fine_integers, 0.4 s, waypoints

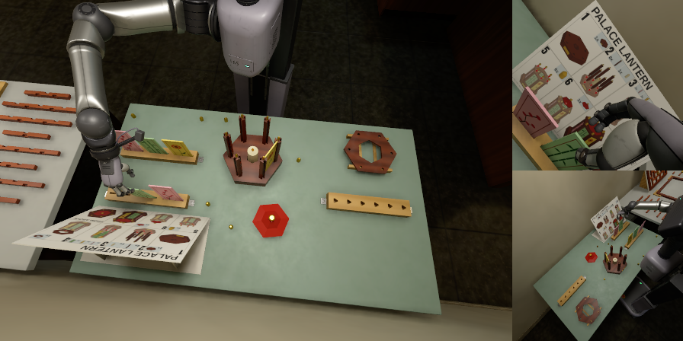R 594 -168 207, -5 -1 -100, 94 33 -5, 32, tips 12 17 105, 20 62 106, 6 62 106, -8 34 55. Base. Camera 662 250 865, -34 -12 -93, -36 93 1
59414,-16786,20708,-17908,-25345,597,3238,1241,1669,10460,2044,6173,10575,583,6160,10556,-834,3365,5518,0,0,0

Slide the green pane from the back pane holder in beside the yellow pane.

61258,-19318,18875,-18894,-24624,694,3250,1235,1673,10461,2041,6180,10573,580,6167,10552,-837,3367,5486,-10,15,0
